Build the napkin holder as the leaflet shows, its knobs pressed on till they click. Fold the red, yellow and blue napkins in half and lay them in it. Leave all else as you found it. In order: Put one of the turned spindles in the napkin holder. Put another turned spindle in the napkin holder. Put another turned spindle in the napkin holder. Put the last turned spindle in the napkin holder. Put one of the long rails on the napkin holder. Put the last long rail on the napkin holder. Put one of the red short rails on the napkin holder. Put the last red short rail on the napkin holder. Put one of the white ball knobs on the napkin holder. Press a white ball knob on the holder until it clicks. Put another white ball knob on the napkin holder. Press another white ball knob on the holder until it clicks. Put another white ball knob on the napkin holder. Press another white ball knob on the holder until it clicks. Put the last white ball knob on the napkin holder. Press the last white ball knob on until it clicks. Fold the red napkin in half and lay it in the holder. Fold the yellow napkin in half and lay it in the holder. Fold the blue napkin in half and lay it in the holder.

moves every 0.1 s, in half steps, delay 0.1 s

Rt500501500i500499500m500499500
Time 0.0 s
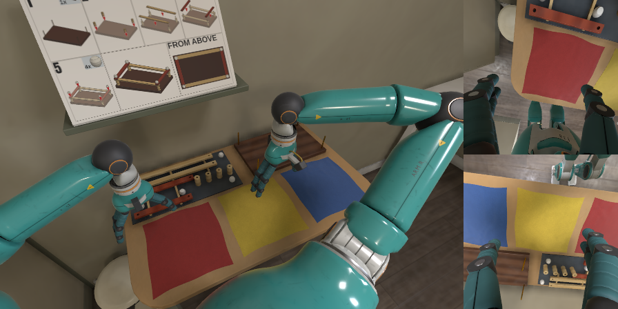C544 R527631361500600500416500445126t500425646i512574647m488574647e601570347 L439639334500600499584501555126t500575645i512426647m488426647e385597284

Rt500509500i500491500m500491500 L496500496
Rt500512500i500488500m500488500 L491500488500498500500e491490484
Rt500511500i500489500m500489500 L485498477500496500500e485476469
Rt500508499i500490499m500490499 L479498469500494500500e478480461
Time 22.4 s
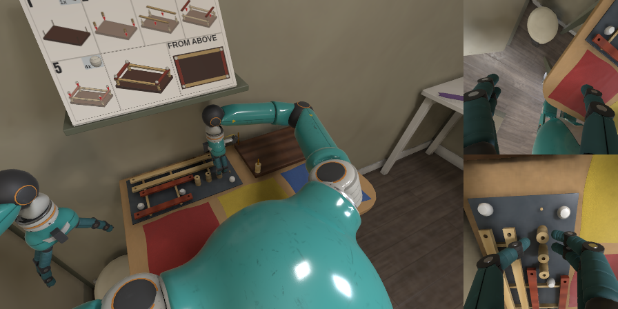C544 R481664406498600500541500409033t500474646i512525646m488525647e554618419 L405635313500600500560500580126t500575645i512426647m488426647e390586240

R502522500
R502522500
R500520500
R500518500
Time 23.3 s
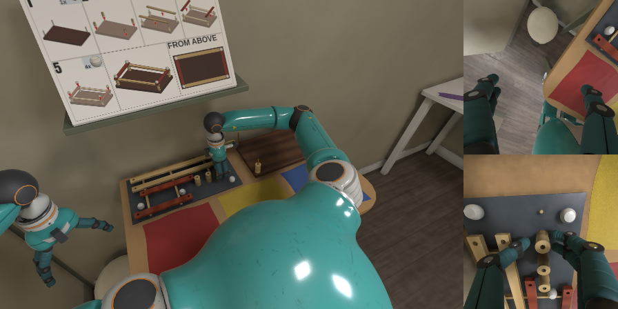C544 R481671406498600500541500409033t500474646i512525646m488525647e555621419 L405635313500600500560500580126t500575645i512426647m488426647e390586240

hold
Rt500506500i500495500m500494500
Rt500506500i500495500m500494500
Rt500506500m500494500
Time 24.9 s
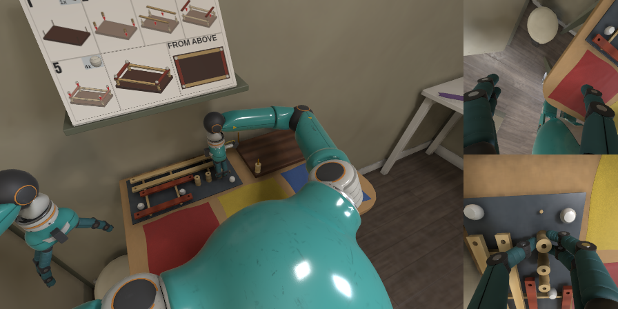C544 R481671406498600500541500409009t500487645i512516647m488512646e555621419 L405635313500600500560500580126t500575645i512426647m488426647e390586240

R500478500
R502470502
R506466506500502500500
R521472515500508500500
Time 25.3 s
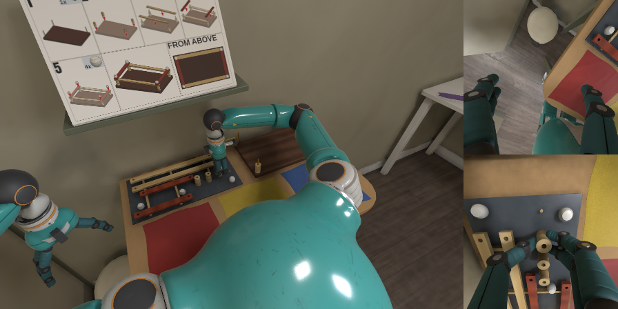C544 R481666407498600500540500409009t500487645i512516647m488512646e556618420 L405635313500600500560500580126t500575645i512426647m488426647e390586240

R535482526500516500500
R548490534498522500500
R552492540500524502500e560482495
R554492539500522502500
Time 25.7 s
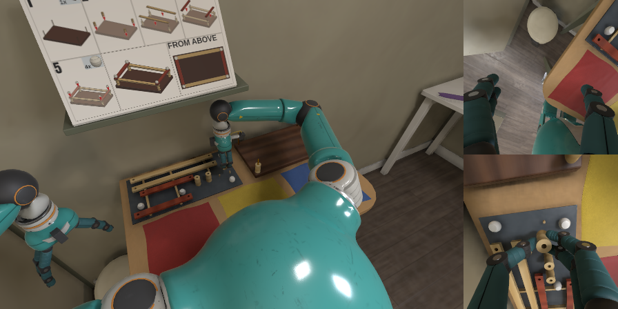C544 R489662413498600499528500404009t500487645i512516647m488512646e566615419 L405635313500600500560500580126t500575645i512426647m488426647e390585240

R556492539500524500500
R556494541500524500500
R554494541500524500500i500491496
R552492540500524500500
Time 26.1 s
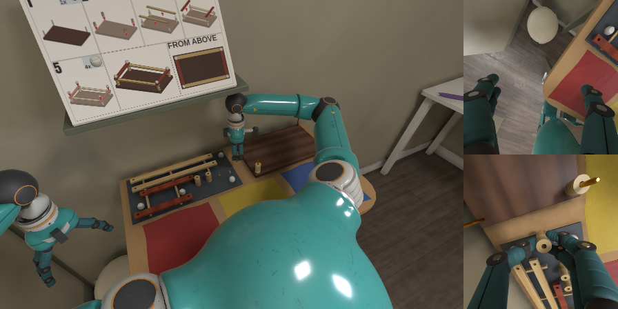C544 R501661422497600500511500401009t500487645i512516647m488512646e578612417 L405635313500600500560500580126t500575645i512426647m488426647e390585240

R548490538500524500500
R534484532498526500500t500506498i500493497m500497499
R519480527498532500500t500505499i500494498m500498500
R511476523498534498500
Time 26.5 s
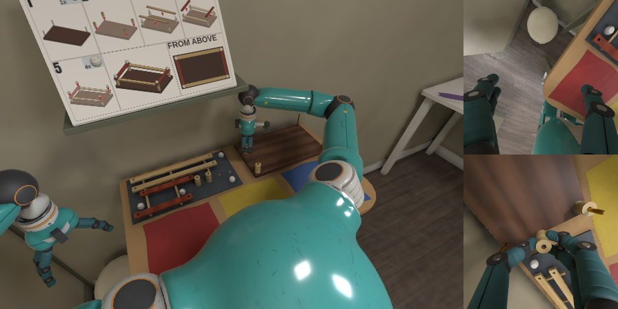C544 R509659429497600500495499400009t500487645i512516646m488512646e584609415 L405635313500600500560500580126t500575645i512426647m488426647e390585240

R507474522496534498500t500505498
R503474520496534498500
R503474520498534498500
R503476522498532498500
